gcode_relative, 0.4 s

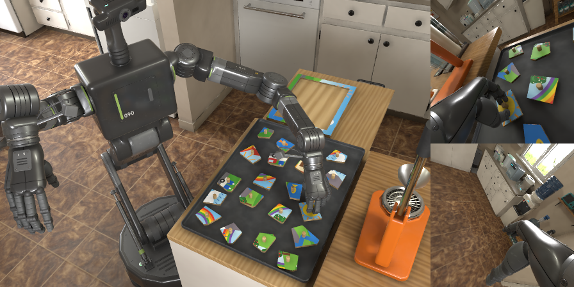R 532 -350 459, 0 0 -100, 92 -39 0, 96, tips 15 -12 123, 21 106 124, 4 106 125, -13 107 122, -28 104 102. L 604 330 32, 0 0 -100, -91 41 0, 15, tips 15 -30 124, 23 -60 126, 7 -61 125, -10 -40 66, -22 -39 60. Base. Camera 1195 -278 1102, -66 32 -68, 51 86 -8

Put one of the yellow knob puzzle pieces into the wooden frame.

T2 G91 G1 X0.0 Y0.1 Z-1.3 A0.0 B0.0 C0.0 S2.7
T2 M100 (thumb) 0.1 -3.0 0.1
T2 M100 (index) 0.1 7.2 -0.7
T2 M100 (middle) 0.0 6.3 0.2
